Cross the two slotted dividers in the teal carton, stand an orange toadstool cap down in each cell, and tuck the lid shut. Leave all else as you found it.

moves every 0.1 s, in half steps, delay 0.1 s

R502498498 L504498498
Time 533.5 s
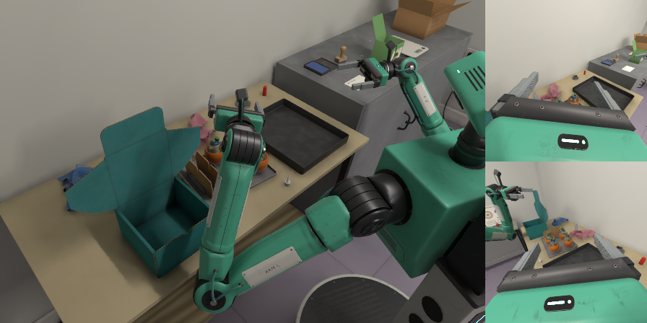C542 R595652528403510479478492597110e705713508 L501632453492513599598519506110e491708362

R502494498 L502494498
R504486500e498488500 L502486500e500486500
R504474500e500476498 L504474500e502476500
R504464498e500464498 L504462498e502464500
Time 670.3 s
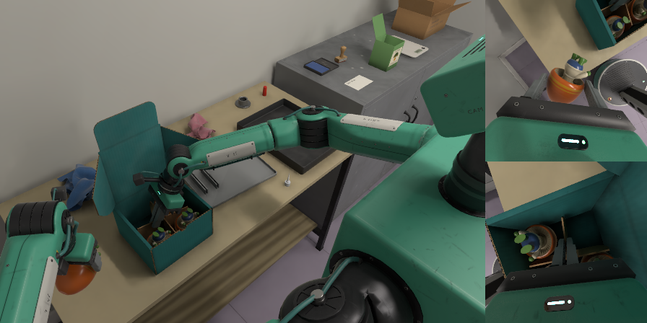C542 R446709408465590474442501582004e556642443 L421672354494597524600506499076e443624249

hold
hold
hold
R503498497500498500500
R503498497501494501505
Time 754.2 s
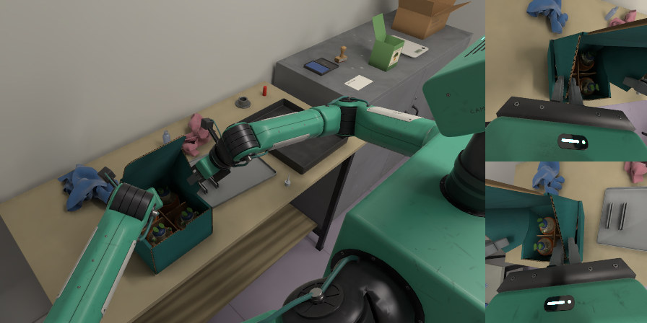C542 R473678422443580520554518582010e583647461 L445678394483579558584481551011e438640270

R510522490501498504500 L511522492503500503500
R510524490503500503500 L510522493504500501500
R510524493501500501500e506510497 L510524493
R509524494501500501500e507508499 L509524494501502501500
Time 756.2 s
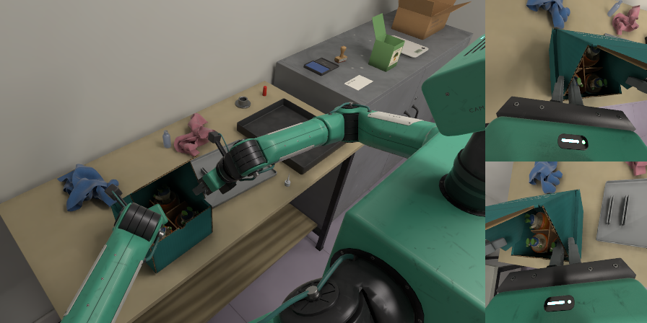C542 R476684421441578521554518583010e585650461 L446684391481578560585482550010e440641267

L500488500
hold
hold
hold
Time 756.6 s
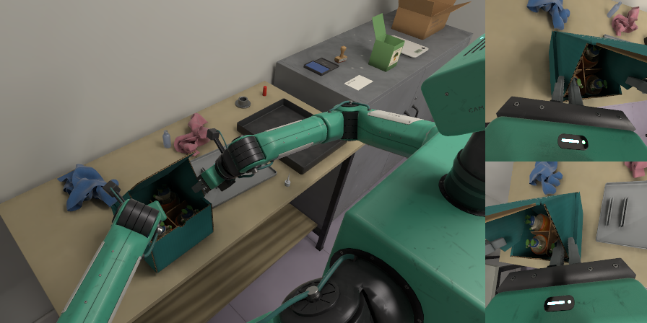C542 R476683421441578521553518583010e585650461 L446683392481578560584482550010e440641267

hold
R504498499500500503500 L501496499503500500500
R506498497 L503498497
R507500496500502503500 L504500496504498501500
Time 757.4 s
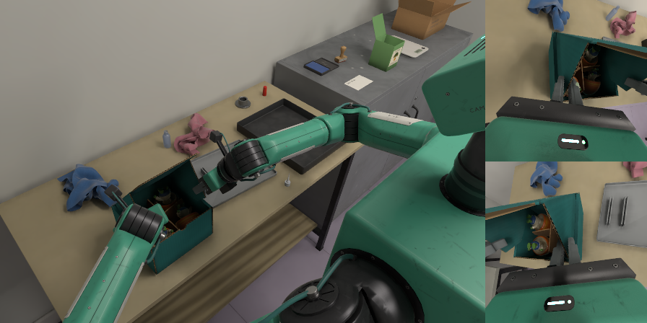C542 R477684420439576523555519582010e586652460 L446683391480576562584481551010e441642265

R506502494500500503500 L508502497503498500500
R506502494500502503500 L508502497504498501500
L507502499
R503500497
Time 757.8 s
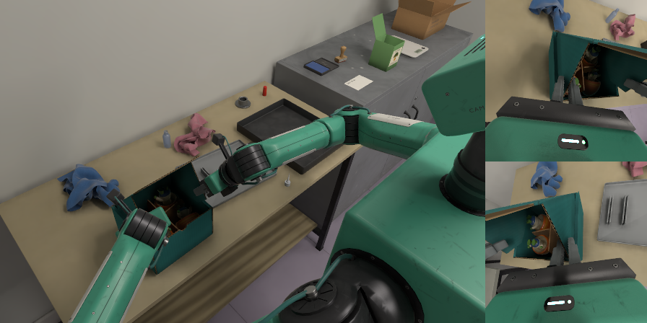C542 R477685419438575524555519581010e586653460 L447684390478574563583480552010e441642264

R501494499497500500500 L504496501499500499500
R500490500494500497500e496488504 L503490503497500494508
R499484501492500494500 L501484504493500490500
R497480503490500493500 L500480506490500490500
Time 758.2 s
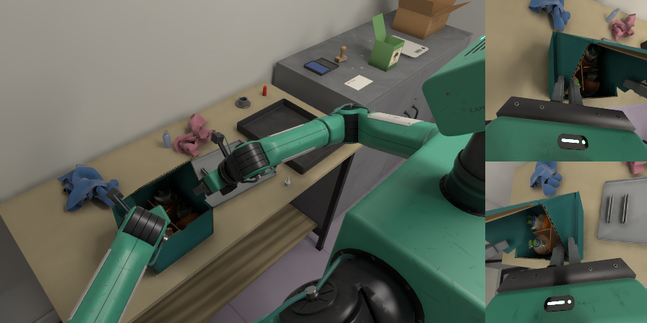C542 R477683420441577522556520580010e585651461 L447683391480577561582479553010e441642265

R496478504489500491500 L499478507490500490500
R496478504489500491500 L499478507492500489500
R497482503490500493500 L500482506493500490500
R499486501493500496500 L501486504494502494500e491488514
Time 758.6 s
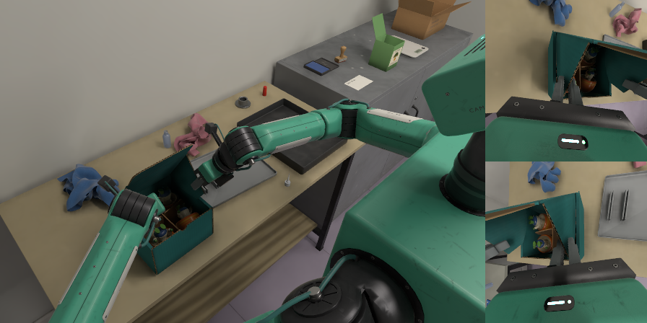C542 R475679420446583516558523578010e583648461 L446679392486583555580477555010e439640270

Le494492508
hold
L503498500501500499500
hold
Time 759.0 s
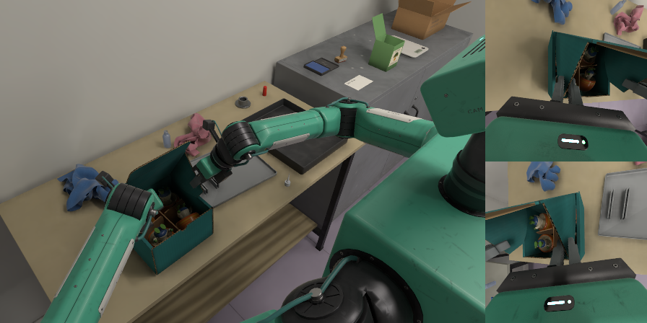C542 R475679421447584515558523578010e582647461 L446678392488583554580477555010e438639271

hold
R500492503497500497507 L501494501497500497507
R499486504493498493500 L500488506494500494500
R494480506489498491500 L497480508490500490500
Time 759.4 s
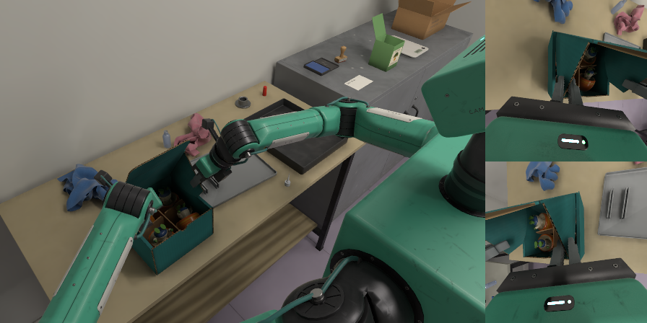C542 R475677421450586513559523577009e581646461 L445677393489585552579476556010e438638272

R491476508486500489500 L494476511487500487500
R491474511485500487500 L493474513487500484500
R490474510485500487500 L493476513487502484500
R490474510485500487500 L493476513487502484500
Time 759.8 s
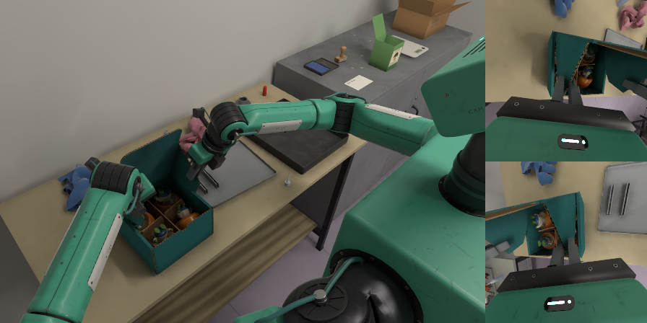C542 R472673423459591503562525575009e577642460 L443672395499591542577474559010e436637280

R489474511485500487500 L491476514486500486500
R489476514485500487500 L491476514486500486500
R489476514485498487500 L491478514487502484500
R489478514485498487500 L489478514489502486500
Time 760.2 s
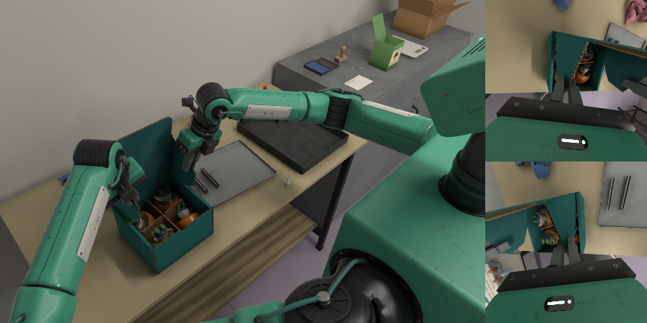C542 R469668426470595492565526572009e572638458 L440668398509595531574473562010e434635289

R489478517487496487500 L486478514487504487500
R489478517487494487500 L486480514486506486500
R491480517485494487500 L487482513486506486500
R493484513487496490500 L491486511490506490500
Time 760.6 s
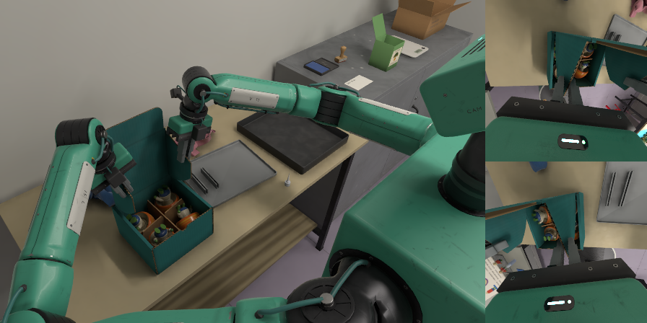C542 R466664430482596481565526571009e566633456 L436664401520596519573472562010e434632300

R496488510492496494500 L496488507494504494500
L500492503499502496500
R503494500
hold
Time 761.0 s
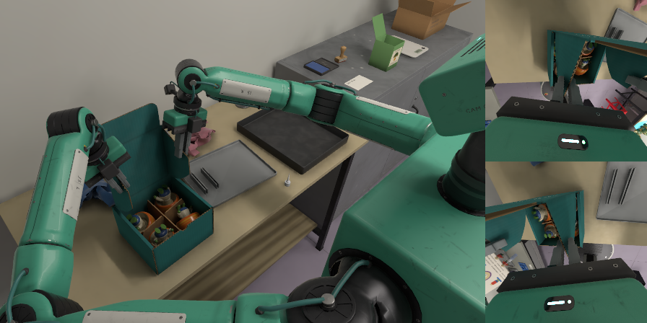C542 R465663432486596477565527571009e564632454 L435663402524596515574472562010e434631303

hold
hold
R499494504497500497500 L499496504497500497500
R496492507494500494500 L496492507494500494500
R491488511490500493500 L493488513492500491500
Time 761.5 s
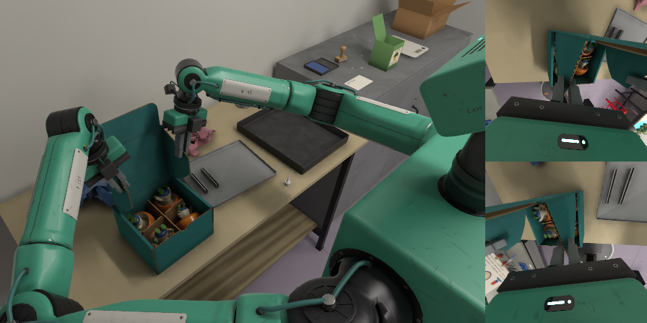C542 R465662432488596476565526571009e562631453 L434663402525596513573472562010e434631305

R486486514487500490500 L490486516490500487500
R486484517486500489500 L489486517487500484500
R484486515486500489500 L489488517486500486500
R484488515487502487500 L489488517487500487500e508474559
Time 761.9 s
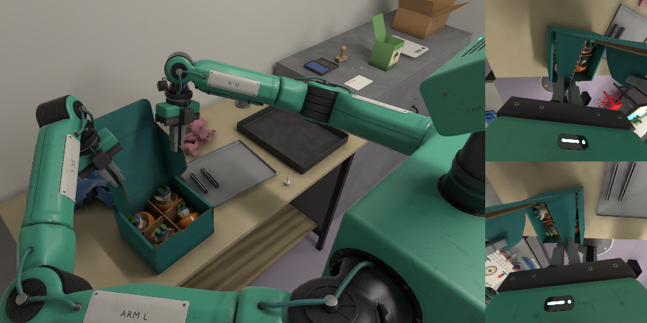C542 R461660436496594467568527568009e554625447 L431660406534594504570471565010e435628316

R486488514487502487500 L489490517487500487500e510464552
R491490511489500491507 L491492514490500490500e511472545
R496492507493500496500 L496492510496500493500e508482534
R503496500500500500500 L503496503501500499500e501486510
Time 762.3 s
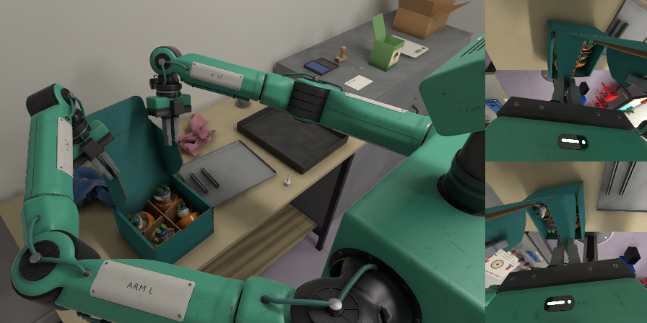C542 R458659439504591458571527566009e546619439 L428659409542591495568472568010e437622324

R511498492506500506500 L510498493506500506500e494490483
R520502486508500511500 L517502486511498511500
R524504482511500514500 L520504483515498513500
R523506480513500516500 L521506482515500513500
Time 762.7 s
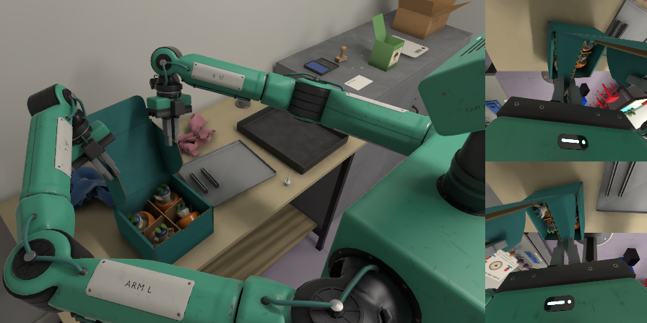C542 R460660437500593464569526567009e553624446 L430660407537593500569472566010e434621316

R520506480513500516500 L521506482515500513500
R518504485510500513500 L518506485513500510500
R514504489507500510510 L514502489508500506510
R509502494503500506505 L509500494504500501504
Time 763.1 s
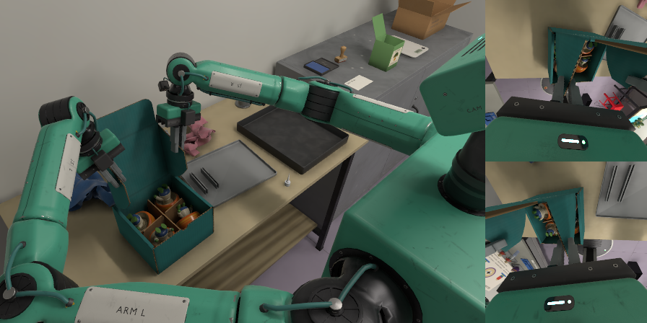C542 R463661434491596473566526570012e560629452 L433661404528595510572472563010e433623306

hold
hold
hold
hold
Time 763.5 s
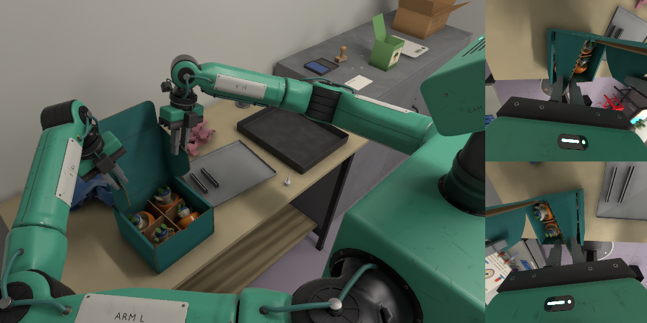C542 R464662433489596473566527570019e561629453 L434662403528595511572472563014e433623306

hold
hold
L503498500
R506498503499494501500 L500498497501506501500
R510498507499486501500 L494498494501514501500
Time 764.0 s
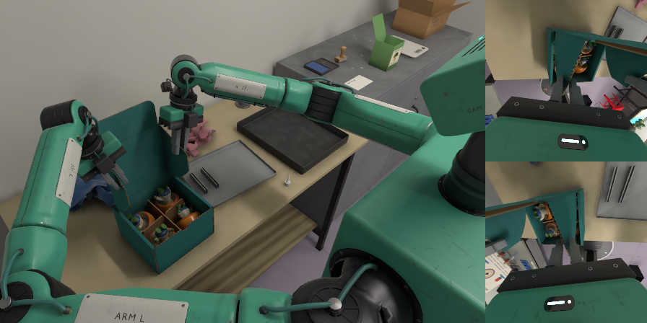C542 R464662433489596473566527570014e561629453 L434662403528595511572471563014e433623306

R515498513499478501500 L490498490501522499500
R517498517499472501503 L486498489501528499503
R515498518499470501500 L483498489501530499500
R514498520499468501506 L482498487501532499507
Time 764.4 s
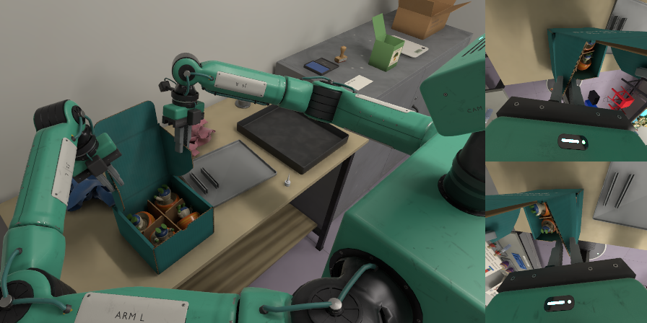C542 R466662437494595470552528580017e561628453 L430662401530595507582470548017e433623307

R515498521499468501500 L482498487503532500500
R513498521499468501506 L482498490501530501506
R513498521499468501500 L482498493500530500500
R510498521499470501503 L482498496501530499503
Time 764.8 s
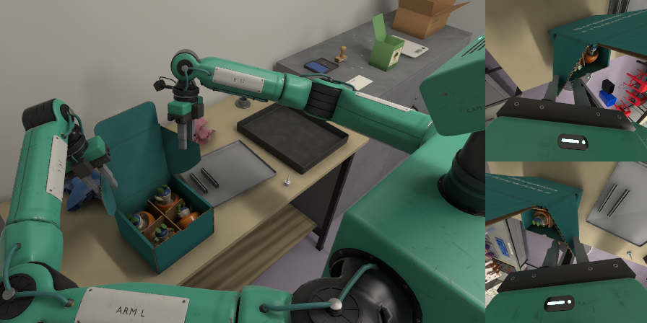C542 R468662441501595468531530590029e560626453 L426662399532595500591469527029e433622310

R507498518499476501500 L486498497503524500500
R506498511501484501500 L490498496501516501500
R506498503501492501500 L497498497500510500500
hold
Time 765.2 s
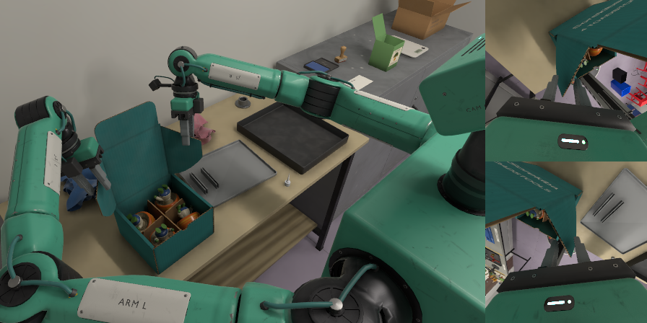C542 R469662445505595469516530594032e559624452 L422662398532595496594468512032e434622312

hold
L503498500
hold
hold
R503476506 L497476500
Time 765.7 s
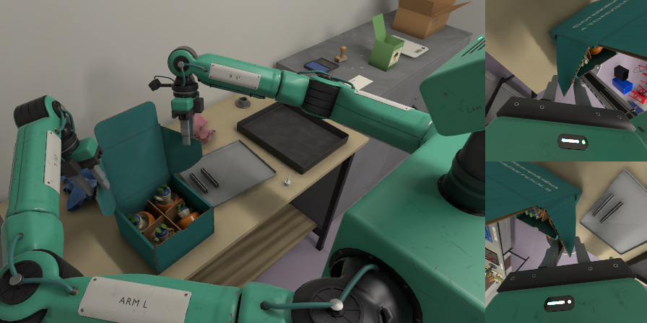C542 R469662445505595469515530594032e559624452 L422662399533594496594468511032e434622312

R503456514 L490452501e500466520
R506446517 L492442503500498503500e500454517
R510450516501500501500 L501444504500496503500e501462513
R523466517508502511500 L532458510501488507500
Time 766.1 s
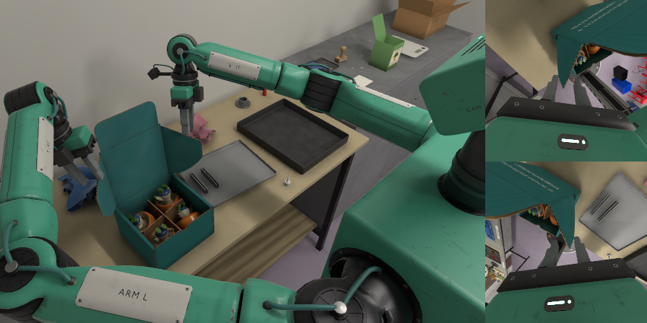C542 R469652448504595469515530594032e558618452 L420651399532595496594469513032e434614314

R541488516514502523500e572504558 L568472517503478511503
R554500514517502528500e594512567 L590478523503472514500
R558502513518502530500e593520557 L596482526504470516500
R557504512518502527500e589528544 L589500524504468516500
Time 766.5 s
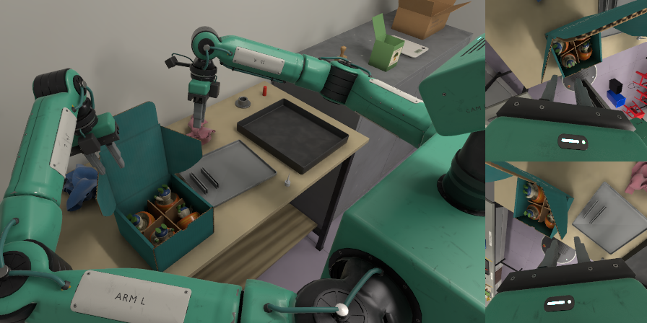C542 R479651451485597481512520597032e578621465 L437647404521598504593479530035e433613310

R554500509518504527503 L579518523506468514500
R552502510517504528500 L566538524504468513500
R554502512517502528500 L554550526503468514503
R555502513518502527500 L545564526504468516500
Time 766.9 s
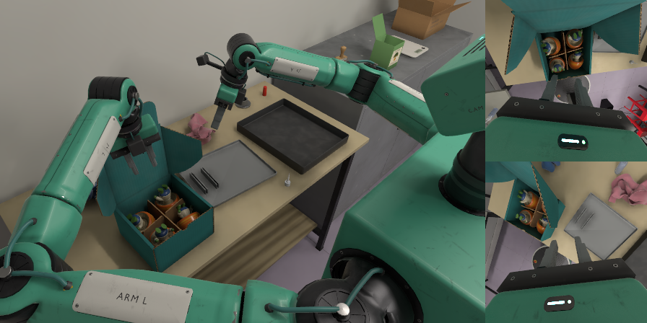C542 R490652454465593495511509599035e598626473 L451654409508599511585488551038e433615312

R552500510517502526500 L538576524504470516500
R533498504510500516500 L534584523504470516500
R511500500503500506500 L531592523504470516500
L525594523504470516500
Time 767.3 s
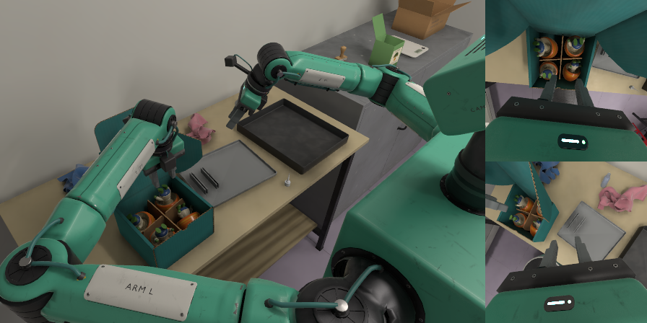C542 R498652455453588503511502599035e610629475 L459673415493599514572495569038e435622317

L527594521506468517504
L530592521506468517500
R504496499 L531584520504472516500
L520550511503484508500
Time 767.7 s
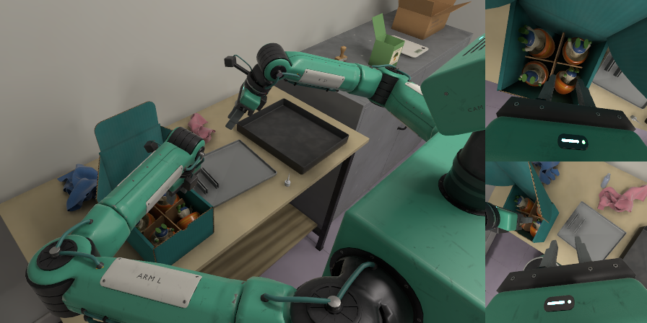C542 R497652455453588503511503599035e610629475 L465693420478596515554500584042e439632326

L507514501501494504500
L500498497
hold
hold
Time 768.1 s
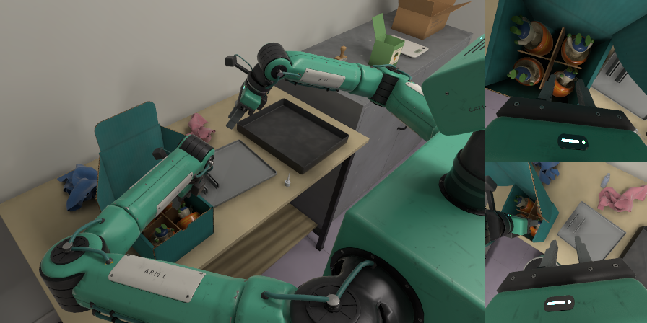C542 R498652456453588503511503599035e610629475 L466695420476596515552500585042e440633327

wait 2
R500498497 L500498497
L497498497
R500498497 L497498497
hold
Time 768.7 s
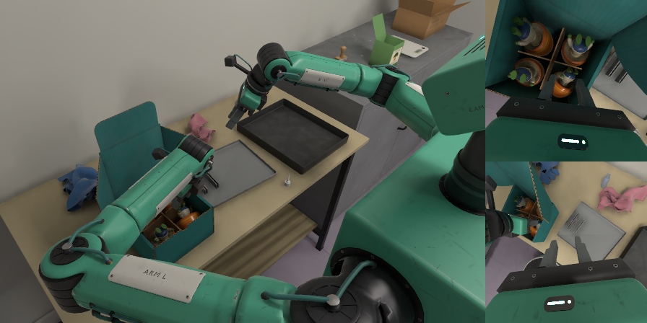C542 R497652455453588503511503599035e610629475 L465695420476596515552500585042e440633327

hold
hold
L499502499504502493500e496498490
L497506500510504487500
R500498497 L497508500513506485500
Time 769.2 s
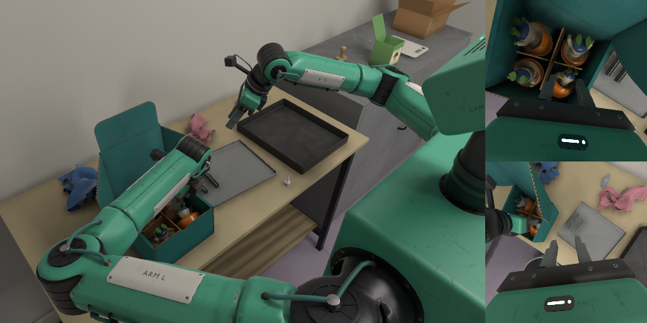C542 R497652455453588503511503599035e610629475 L465696420481596518553495584042e439633324

L499508499511506483503
L499508501511506483500
L499508501513506485500
L497506500513504485500
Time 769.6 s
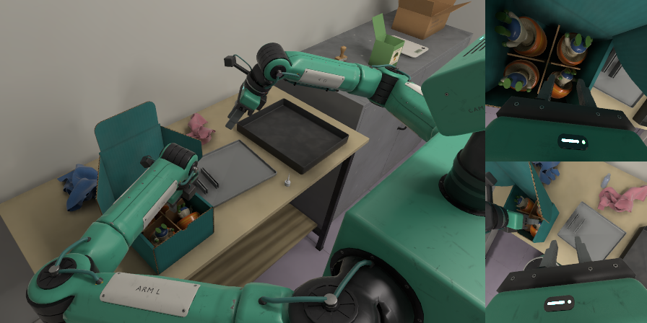C542 R497652455453588503511503599035e610629475 L464698421494596527556481581045e438636318

L497506500513504485500
L499506501513506485500
L497506500513506485500
L497506500513506485500
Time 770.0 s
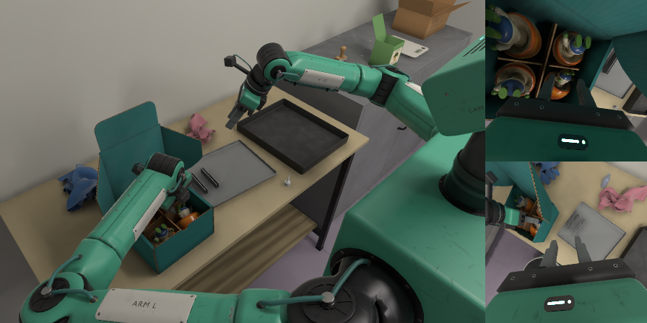C542 R497652455453588503511503599035e610629475 L464700421507593536555467576045e437640311

L497506500511504486503
L497506500510504484500
L499504501511506486500
L500502500509504492500
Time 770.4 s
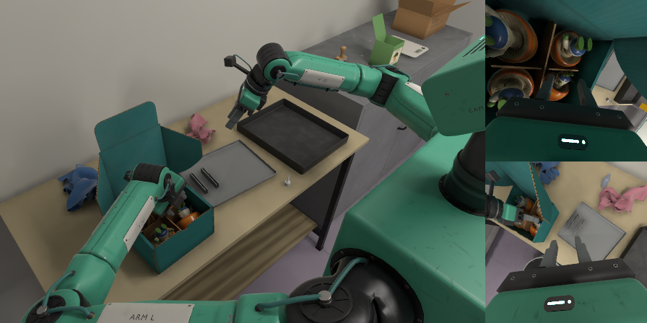C542 R497652455453588503511503599035e610629475 L463702422519589542554455571048e437643306

hold
L501498499
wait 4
L504498499
hold
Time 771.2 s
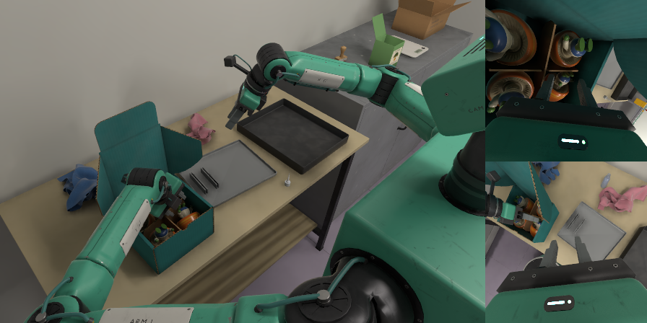C542 R497652455453588503511503599035e610629475 L463702422520588544554453570048e437643305

hold
hold
L504504501
L507510504499500499500
L508514506
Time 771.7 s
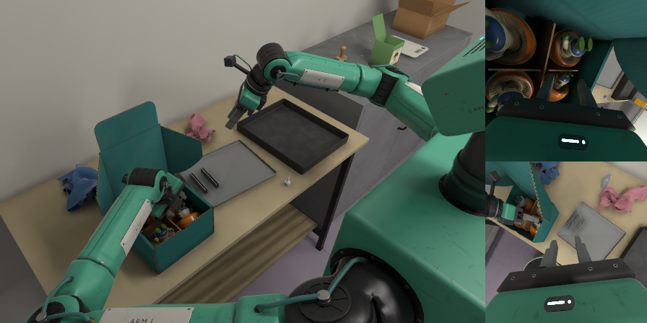C542 R497652455453588503511503599035e610629475 L463703422520588543554453570048e438644306

L506514506
L504512504
L504512504
L504512504
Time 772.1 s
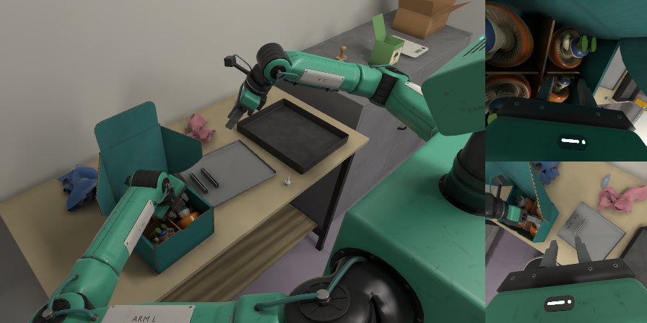C542 R497652455453588503511503599035e610629475 L464706423521588543553453570048e439646308

L503514506
L503514506
L504512504
L504512504
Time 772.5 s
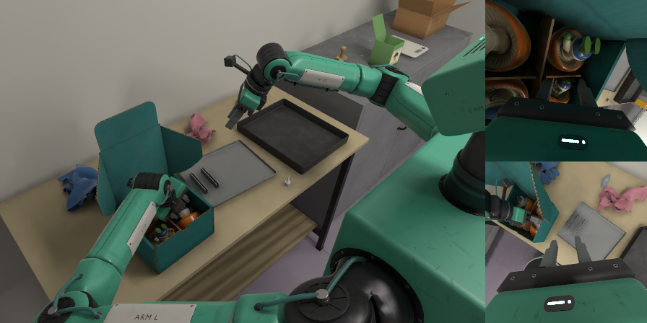C542 R497652455453588503511503599035e610629475 L465709425521588543553453570048e439647309

L503512503
L501508501
hold
hold
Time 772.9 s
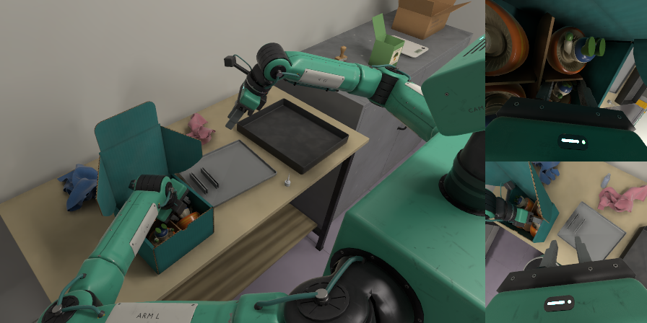C542 R497652455453588503511503599035e610629475 L465711426521588543553453570048e440648310

L501500501
L501502501
L501502501
hold
hold
